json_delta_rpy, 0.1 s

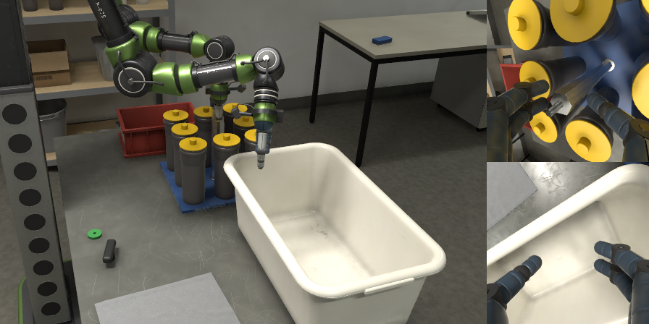R 478 -481 333, -1 1 -100, 43 90 0, 61, tips 0 -39 145, 12 39 147, -12 38 146. L 488 -68 274, 10 49 -86, -19 -84 -50, 44, tips 0 31 145, 12 -30 146, -12 -30 147. Base. Camera -24 -1627 1038, 32 80 -50, 94 -35 4

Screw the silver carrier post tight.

{"right": {"grip": 0.49}, "left": {"position": {"x": 0.4, "y": -0.4, "z": -0.1}, "rotation": {"roll": 0.0, "pitch": 0.0, "yaw": 0.5}}}
